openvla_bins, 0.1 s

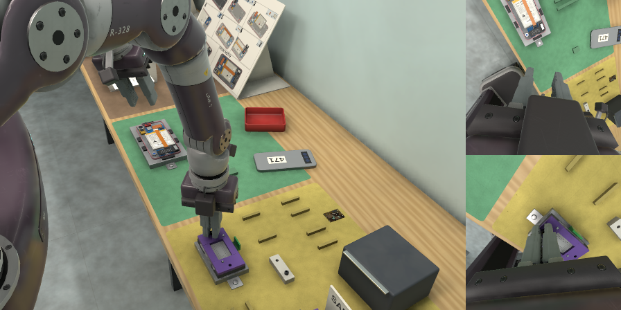R -41 142 861, 0 79 61, 98 12 -16, 7. L -185 -117 909, 22 62 75, 97 -4 -26, 33. Base. Camera 674, 0 -80 -60

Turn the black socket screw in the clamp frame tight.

128 128 128 127 129 129 1 128 128 128 128 128 128 89 128 128 128
